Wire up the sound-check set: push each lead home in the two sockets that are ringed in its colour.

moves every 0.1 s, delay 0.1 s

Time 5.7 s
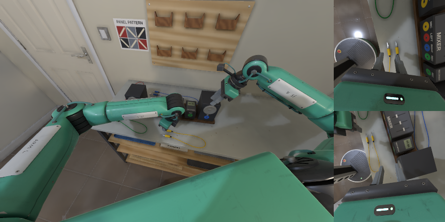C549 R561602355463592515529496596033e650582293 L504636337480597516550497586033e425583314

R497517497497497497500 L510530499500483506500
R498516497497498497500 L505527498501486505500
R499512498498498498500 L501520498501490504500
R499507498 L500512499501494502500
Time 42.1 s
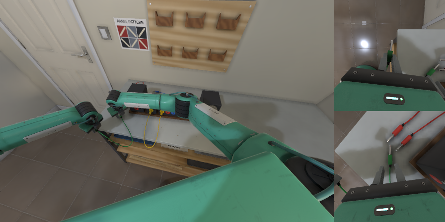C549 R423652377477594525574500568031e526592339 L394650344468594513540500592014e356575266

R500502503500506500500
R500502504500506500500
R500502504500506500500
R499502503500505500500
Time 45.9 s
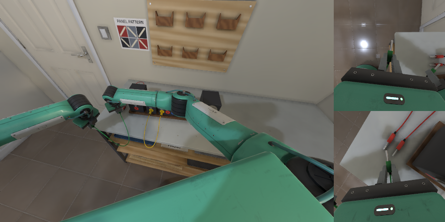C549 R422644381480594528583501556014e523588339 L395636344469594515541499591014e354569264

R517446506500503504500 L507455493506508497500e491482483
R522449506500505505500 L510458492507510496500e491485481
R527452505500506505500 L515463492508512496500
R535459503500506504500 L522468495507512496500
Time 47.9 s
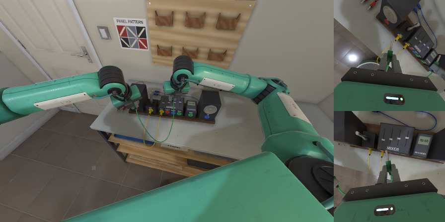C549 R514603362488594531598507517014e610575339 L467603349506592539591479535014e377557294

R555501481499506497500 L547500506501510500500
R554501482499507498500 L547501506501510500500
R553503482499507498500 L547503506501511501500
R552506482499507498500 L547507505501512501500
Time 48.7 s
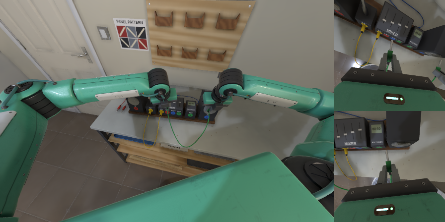C549 R558609348499595531600502496014e646568305 L507609354514592538599484503014e408559313

R511538493501507499500e506501489 L524545496499510508500
R503543496501506500500 L517550496499508508500
R500545498502504500500 L512551496499506506500
R499543500502503500500 L509547498500505505500
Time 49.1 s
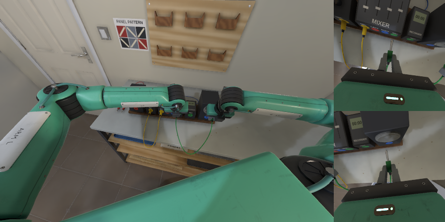C549 R565625345504594533599501486014e650568298 L518628353509593535599495488014e422565316

R499538502 L506540501500503503500
R500526502 L502528501
R500514501 L500516500
R499505500 L499505500
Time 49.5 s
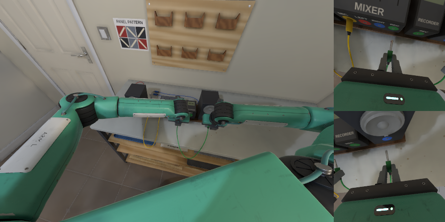C549 R565641345505594534599501484014e648573299 L521645353506594534599500484014e428574316

hold
hold
L500499499500500501500
hold
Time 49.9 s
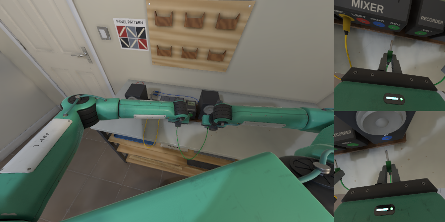C549 R565643346505594534599501484014e648574300 L522647353506594534599499484014e429575316

hold
hold
hold
R498498499 L498499499
R497499499 L498499498
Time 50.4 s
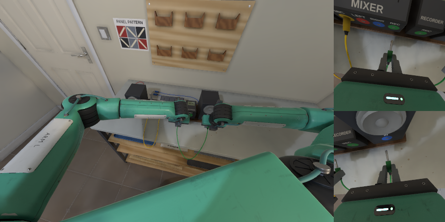C549 R565643346505594534599501484014e648574300 L522647353505594534599500484014e429575316

L498499498
hold
hold
hold
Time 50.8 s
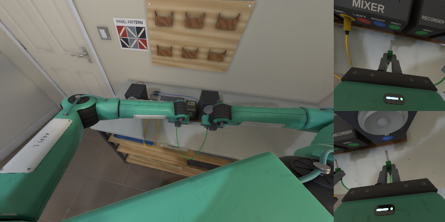C549 R564643346505594534599501484014e648574300 L521647353505594534599500484014e429575316

L500498503
L501498507
L501499511500501499500
L501500513
L501499512
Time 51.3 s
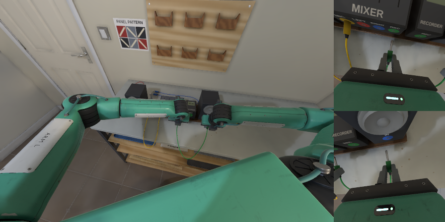C549 R564643346505594534599501484014e648574300 L522647357506594533599500483014e430575316

L501498509
L501498507
L501499505
L501499504
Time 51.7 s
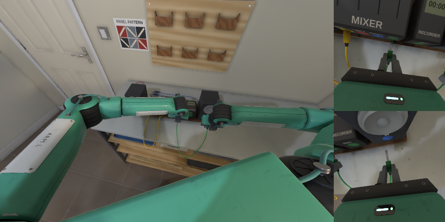C549 R564643346505594534599501484014e648574300 L522647362506594533599500483014e432575317

L500499504
L500499504
L500499502
hold
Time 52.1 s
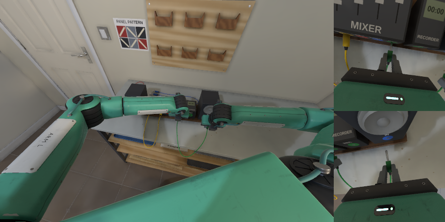C549 R564643346505594534599501484014e648574300 L523647364506594533599500483014e433576317

hold
L500498502
L500498505
L501499507
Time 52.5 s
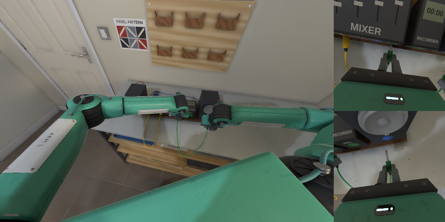C549 R564643346505594534599501484014e648574300 L523647364506594533599500483014e433576317

L501499509
L501499511
L501499511
L502499513
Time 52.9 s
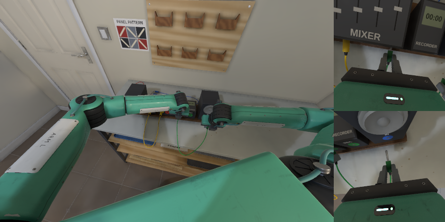C549 R564643346505594534599501484014e648574301 L524647368506594532599500483014e435576317

L502499513
L501499511
L501499510
R500499500
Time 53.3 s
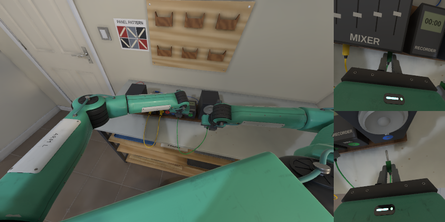C548 R564643347505594534599501484014e648574301 L524647370505595532599500483014e437576318

hold
hold
hold
L501499511
L501499512
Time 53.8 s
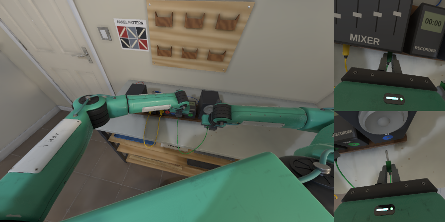C548 R564643347505594534599501484014e649574301 L524647370505595531599500483014e437576318

hold
L501499511
L500499506
L500499501
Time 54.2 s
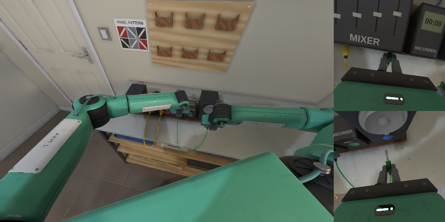C548 R564643347505594534599501484014e649574301 L524647370505595531599500483014e437576318

L499499499
L499498498
L499498498
L500498498501500500512
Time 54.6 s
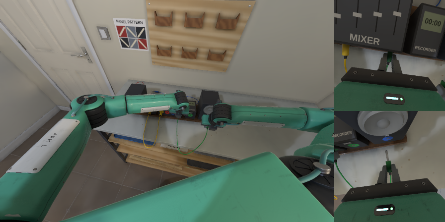C549 R564643346505594534599501484014e648574300 L524647369506594532599500483014e435576317

L500498499500500500500
L500497499499500500500
L499492498
L499485495
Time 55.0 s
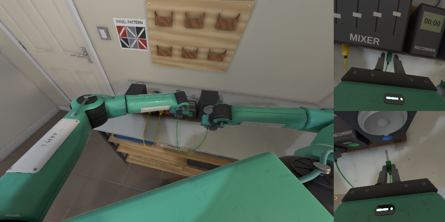C549 R564643346505594534599501484014e648574300 L524647369506595532599500483026e436576317

R498499499 L496473491
R496500499 L493464487
R489501500500501499500 L485462486501500500500
R482502502 L476466487502500500503
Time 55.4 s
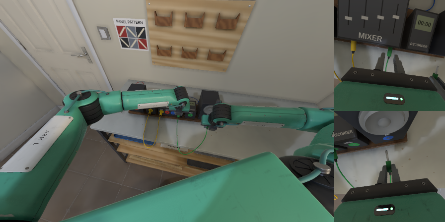C549 R563643346505594534599501484014e648575301 L522637366506595532599500483026e432570317

R475503504 L466472489502500500500e464481495
R471504505 L460476491e462483493
R468505504e475518527 L458479492501500500500e459486490
R468505504e473518526 L458482492502500499503e459489488
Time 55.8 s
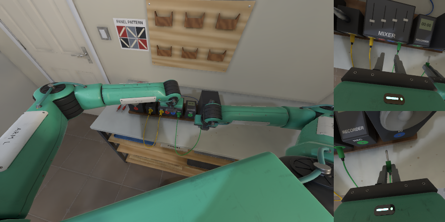C549 R554645348506594534599500483014e640582310 L510624361506594535599500483029e418562315

R471503504 L462484493
R476503503 L468488494501500500500
R484502502 L479491496
R491501500 L488495497
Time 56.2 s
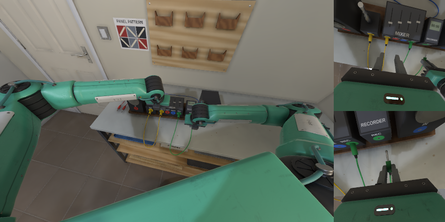C549 R543647350506594534599500483014e631589319 L494618359507593537599499483032e402558310

L495497498
hold
hold
hold
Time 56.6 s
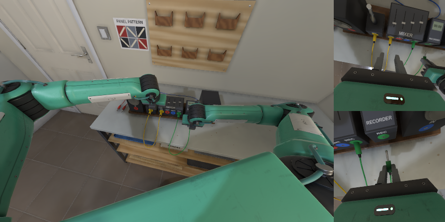C549 R540647350506594534599500483014e628590320 L491617359507593537599500483032e399557309

R500499503
R500498507
R501498512
R502498514
R502498513
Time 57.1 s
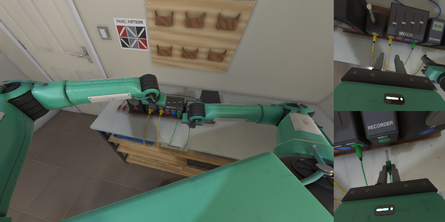C549 R541647354506594534599500483014e629589321 L491617359507593537599500483032e399557309

R501498510
R501498507
R501499505
R501499505
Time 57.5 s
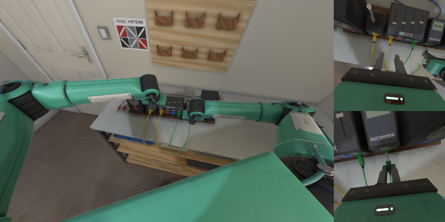C549 R542647358506594534599500483014e628589321 L491617359507593537599500483032e399557309

R500499505
R500499504
R500499502500500500500
hold
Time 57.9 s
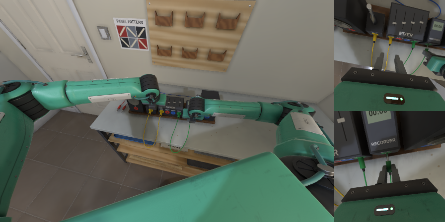C549 R542647361506594534599500483014e628589321 L491617359507593537599500483032e399557309

hold
hold
R500499502
R500499505
R501499507
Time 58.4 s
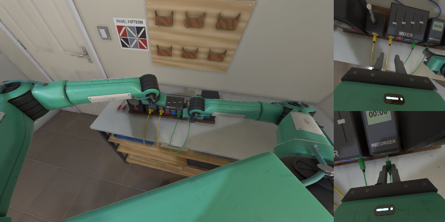C549 R542647362506594533599500483014e628589321 L491617359507593537599500483032e399557309

R502499510
R502499512
R502499512
R502499514
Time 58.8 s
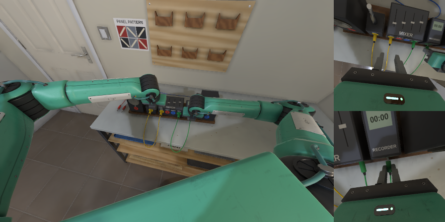C549 R542647364505594532599500483014e628588322 L491617359507593537599500483032e399557309

R502499515
R502499513
R502499511
hold
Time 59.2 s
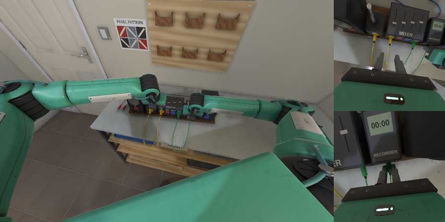C549 R543647367505595532599500483014e628588323 L491617359507593537599500483032e399557310

hold
hold
R502499511
R502499512
hold
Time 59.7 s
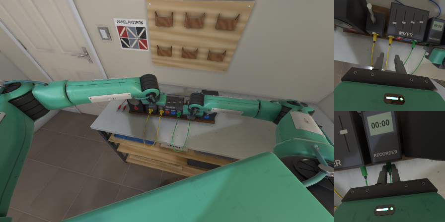C548 R543647368505595531599500483014e628588323 L491617360507593537599500483032e399557310

R502499511
R501499507
R500499502
R500499499e501497500
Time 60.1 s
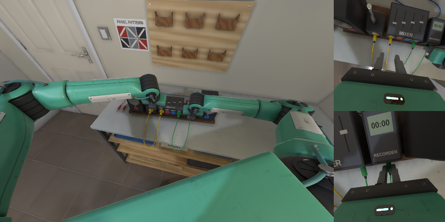C549 R543647367505595531599500483014e628588323 L491617359507593537599500483032e399557310

R500499498
hold
R499499498501500499513
R499498499500500500500
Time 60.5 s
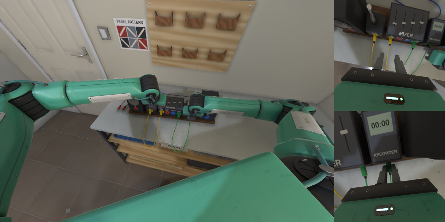C549 R543647366505594533599500483017e628588322 L491617359507593537599500483032e399557309

R499497500498500500500
R499492498
R498484495500498500500 L499499499500499500500
R497472491501495500500 L498499498501496499500
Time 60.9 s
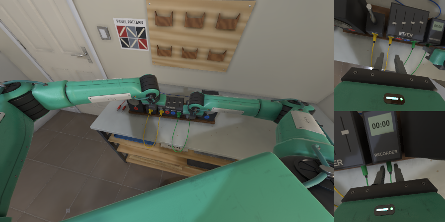C549 R542644365505595531599500484027e628587322 L491617359506593537599500484032e399557309

R495463488501492501500 L496497497501492498500
R492460488501488501500 L489495494501488497500
R488461490502485501503 L481492490501485497500
R485464493502483501500 L474489487501484497500
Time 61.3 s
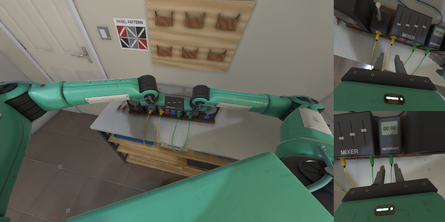C549 R540630362500594533600501498028e630582322 L488616357504592539600497497032e397557308

R483465495503483501500 L469486484501484496500
R482466497503483500500e494487509 L465485482501484496500
R481467497503483500500 L463485481501484496500
R481468498504483501500 L463485482501484497500
